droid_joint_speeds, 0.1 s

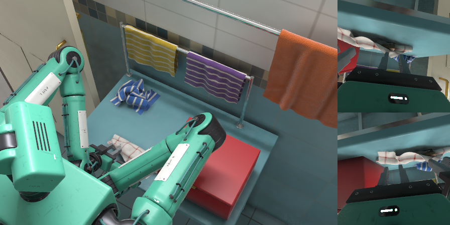R joints 88 1 -131 134 -154 106 -36, 396 -28 56, 79 0 -61, 0 100 -1, 28. L joints 89 10 -141 139 14 -107 146, 404 99 51, 83 0 -56, 0 100 -1, 29. Torso joints 608. Base. Camera -87 -480 1328, 48 31 -82, 53 -85 -1

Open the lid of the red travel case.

[-0.06, -0.05, -0.11, -0.10, -0.07, -0.05, 0.06, 0.74, -0.07, -0.06, -0.10, -0.12, -0.06, 0.04, 0.07, 0.74, 0.053, 0.000, 0.000, 0.00]
